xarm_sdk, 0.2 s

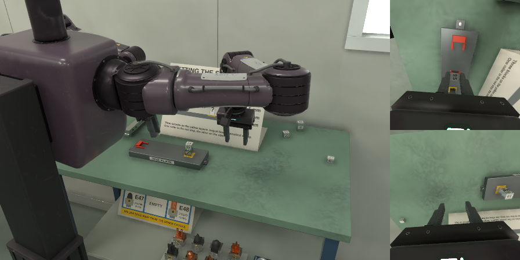R 444 -300 141, 21 3 -98, -14 99 0, 50. L 423 16 99, 3 -21 -98, 99 16 0, 23. Camera -466 -665 744, 75 43 -50, 48 -88 -3
right.set_servo_cartesian([443.5, -300.3, 141.4, 179.9, 12.1, -171.9])
right.set_gripper_position(387)
left.set_servo_cartesian([422.8, 15.8, 99.3, 180.0, 12.0, 99.3])
left.set_gripper_position(177)

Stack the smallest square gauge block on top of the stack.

right.set_servo_cartesian([443.5, -300.6, 141.2, 179.9, 12.1, -171.9])
right.set_gripper_position(390)
left.set_servo_cartesian([431.1, -34.7, 111.3, 180.0, 12.4, 98.9])
left.set_gripper_position(0)
